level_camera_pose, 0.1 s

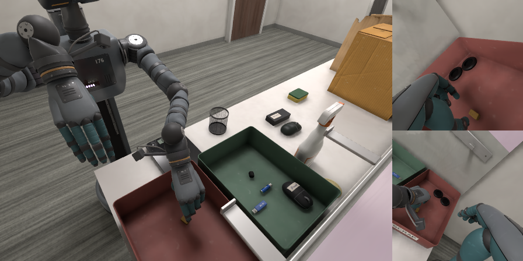R -212 325 317, 0 100 0, 59 0 -81, 96, tips 15 -12 123, 21 106 124, 4 106 125, -13 107 122, -28 104 102. L -26 563 267, 6 98 -17, -35 18 92, 24, tips 15 -20 125, 15 -73 125, 6 -44 74, -10 -40 66, -22 -39 59. Camera 634, 1 68 73, 100 -1 0
R447581329500600500559500419096t500500500i500500500m500500500r500500500l500500500 L493641317506598483465518592024t500500500i500500500m500500500r500500500l500500500

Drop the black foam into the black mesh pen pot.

L501632322505599484455516588023t500501500i500500501m500500499l500500499
